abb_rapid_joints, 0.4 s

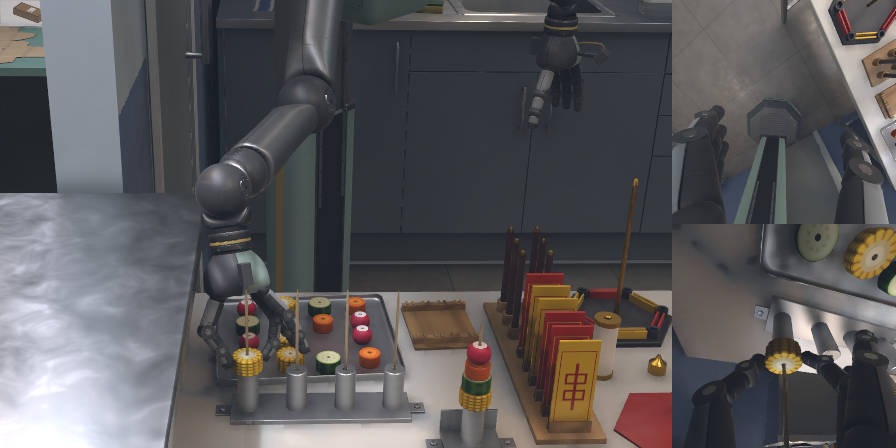R joints 26 33 72 53 -4 -75 -132, 387 -842 95, 33 -20 -92, 51 86 0, 39, tips 0 -29 145, 23 85 143, 0 27 147, -23 78 145. L joints 113 -1 -115 93 -63 21 -85, 481 -61 280, 0 0 -100, 0 -100 0, 126, tips 0 76 145, 23 -74 147, 0 -74 147, -23 -74 147. Torso joints 839. Base. Camera 1195 -1807 855, -52 75 -41, 82 57 2
T_ROB_R: MoveAbsJ [25.8,33.2,71.9,52.8,-4.5,-75.2,-131.6], vmax, fine, tool0;
T_ROB_R: g_MoveTo 38.6;
T_ROB_R: Set_thumb [0.0,-29.5,144.7];
T_ROB_R: Set_index [23.0,84.5,142.9];
T_ROB_R: Set_middle [0.0,26.8,146.6];
T_ROB_R: Set_ring [-23.0,77.9,144.7];
T_ROB_L: MoveAbsJ [112.7,-1.4,-115.4,93.4,-62.7,21.1,-85.2], vmax, fine, tool0;
T_ROB_L: g_MoveTo 126.1;
T_ROB_L: Set_thumb [0.0,75.7,144.9];
T_ROB_L: Set_index [23.0,-74.1,146.5];
T_ROB_L: Set_middle [0.0,-74.1,146.5];
T_ROB_L: Set_ring [-23.0,-74.1,146.5];
Set_torso [838.9];
Set_base [0.0,0.0,0.0];

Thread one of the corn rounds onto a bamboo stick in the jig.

T_ROB_R: MoveAbsJ [25.9,32.7,72.4,54.8,-4.9,-76.2,-131.6], vmax, fine, tool0;
T_ROB_R: g_MoveTo 42.1;
T_ROB_R: Set_thumb [0.0,-31.2,144.8];
T_ROB_R: Set_index [23.0,85.5,142.8];
T_ROB_R: Set_middle [0.0,28.3,146.7];
T_ROB_R: Set_ring [-23.0,79.9,143.7];
Set_base [0.0,-0.1,0.0];
